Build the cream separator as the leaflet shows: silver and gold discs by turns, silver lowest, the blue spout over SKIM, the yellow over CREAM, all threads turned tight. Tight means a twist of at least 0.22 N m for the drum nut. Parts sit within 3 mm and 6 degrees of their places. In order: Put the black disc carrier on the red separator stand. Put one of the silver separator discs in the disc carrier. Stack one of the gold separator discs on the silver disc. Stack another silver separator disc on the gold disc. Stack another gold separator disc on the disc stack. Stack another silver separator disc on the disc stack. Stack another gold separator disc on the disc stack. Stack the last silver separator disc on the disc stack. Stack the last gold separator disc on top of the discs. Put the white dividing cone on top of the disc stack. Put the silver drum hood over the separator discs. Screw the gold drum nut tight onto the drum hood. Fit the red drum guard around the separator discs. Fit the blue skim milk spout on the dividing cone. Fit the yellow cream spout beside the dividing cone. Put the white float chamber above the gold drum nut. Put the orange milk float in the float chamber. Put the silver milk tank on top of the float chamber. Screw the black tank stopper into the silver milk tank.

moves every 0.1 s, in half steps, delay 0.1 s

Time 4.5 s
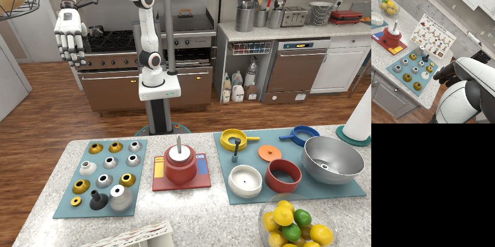C539 R377587484500600500517500401136t521485675i530648677m506649678r482650673l460647646e436545588

hold
B502502499
B507507496
B513515493
B519522490
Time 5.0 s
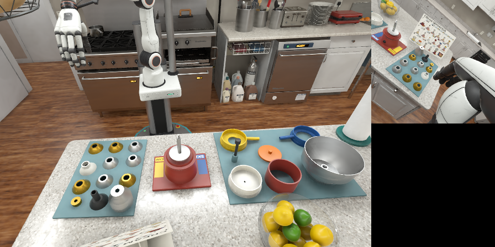C539 R378587483500600500516500401136t521484675i530648677m506649678r482650673l460647646e438545587

R506500499 B526529486
B532534483
B536539480
B540543478
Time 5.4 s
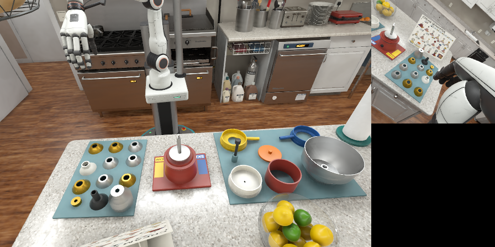C539 R389588476501600500512500401136t521484675i530648677m506649678r482650673l460647646e451545578

B542545477
B545548476
B546549475
B546549475
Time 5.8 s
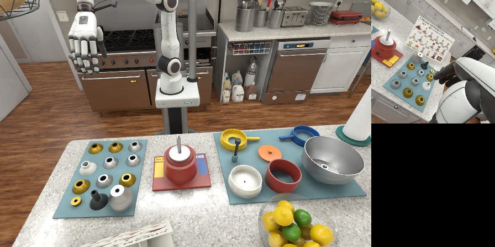C539 R403588463500600500504500400136t521484675i530648677m506649678r482650673l460647646e472545562

B544548476
B542545478
R498498502 B539542479
B535538481
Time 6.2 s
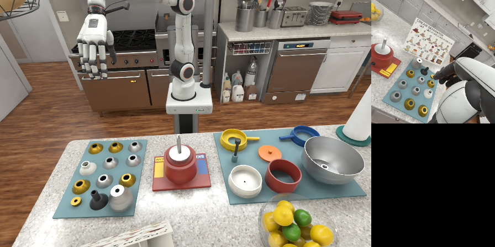C539 R419587448500600500496500400136t521484675i530648677m506649678r482650673l460647646e497545539

B530533483
B524527486
B518520490
B512513494
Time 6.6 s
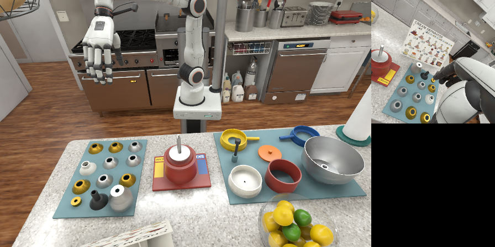C539 R425587441500600500492500400136t521484675i530648677m506649678r482650673l460647646e507545529

B506506497
hold
hold
hold
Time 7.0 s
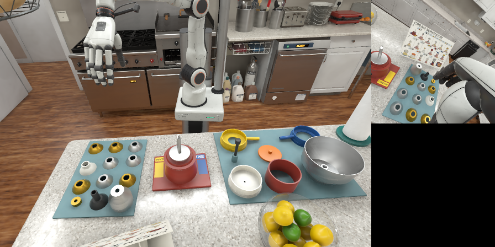C539 R427587439500600500492500400136t521484675i530648677m506649678r482650673l460647646e510545525

hold
R496506474t500501501i500499501m500498500r500498500l500499501
R492516447500498500500t500507501i500493501m500493500r500493500l500495503
R488532421500496500500t500512501i500488501m500488500r500488500l500492504
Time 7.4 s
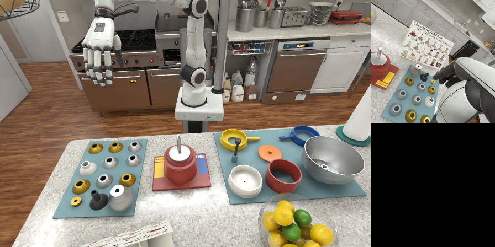C539 R426589433500600500492500400136t521488676i530644678m506646678r482646673l460645647e507545523

R486542409t500515501i500491500m500488500r500488500
R485550401498498500500t500513500i500495498m500488500r500488500l501493503
R485552401t500512500i500493499m500488500r500488500
R485554401496498503500t500513500i500489500m500488500r500488500l500495502
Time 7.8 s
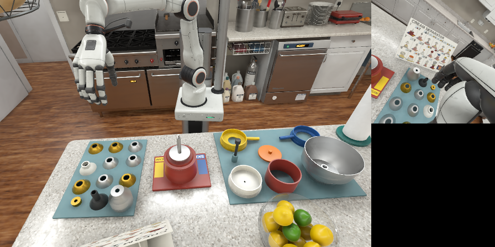C539 R423598415501600501494502400107t522504677i530634678m506631678r482632673l461636651e498546516

R485554401496496503500t500513500i500488500m500488500r500488500l500493503
R485556401t500511500i500488500m500488500r500488500l500488503
R485558403t500510500i500489500m500488500r500488500l500485502
R485560405496498503500t500509500i500488500m500488500r500488500l500486500
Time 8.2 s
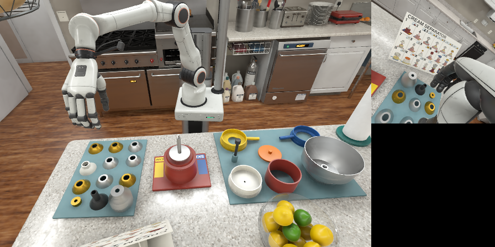C539 R419611393501600502496502400076t521519677i530618678m506615678r482615673l461624655e487550502

R486560407t500508500i500488500m500488500r500488500l500489500
R486562407494498501500t500508500i500488500m500495500r500495500l500488500
R486564409494498501500t500507500i500495500m500495500r500495500l500494500
R484568413496498503500t500502500i500496500l500495500
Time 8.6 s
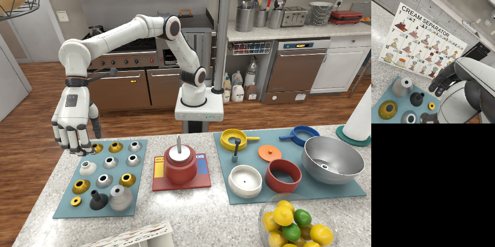C539 R415626370501600501498502400050t521531677i530602678m506603678r482603673l461606655e475562483

R487572415496498503500t500498500i500499500m500499500l500497500
R489572427496498503500t500505499i500495499m500499499
R491568441496498501500t500502500i500499500m500499500
R494556462t500504500i500498500
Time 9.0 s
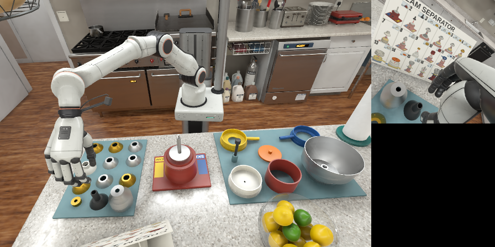C539 R413641355501600502500502400045t522533676i530598678m506600677r482600673l461603655e469572472

R497540482t500508499i500496500m500497500
R499516496t500499500i500501500m500499500
Rm500501500
hold
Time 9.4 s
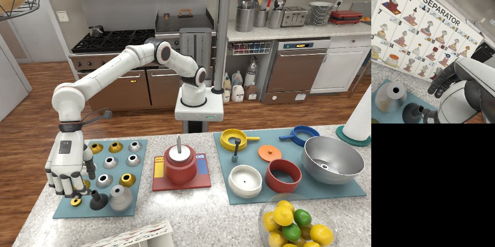C539 R412648351501600501500501400043t521535676i530599678m506599678r482600673l461603655e467578467

Rm500501500
hold
R502498502
hold
R505496503
hold
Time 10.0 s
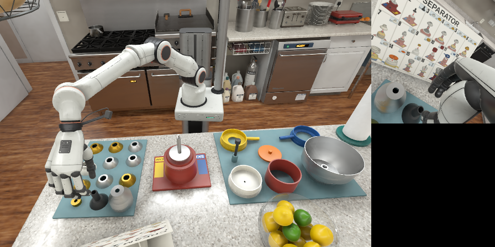C539 R412648351501600500500500400045t521533676i530600678m506600678r482600673l461603655e467577468

hold
R500498502
hold
R500510502
R501532504
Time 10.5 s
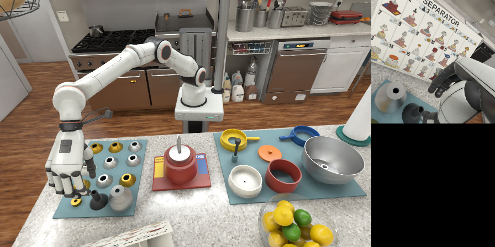C539 R412648351500600500500500400045t521533676i530600678m506600678r482600673l461603655e467577468

R501552504
R499556504498500500500
R499554504
R501546504
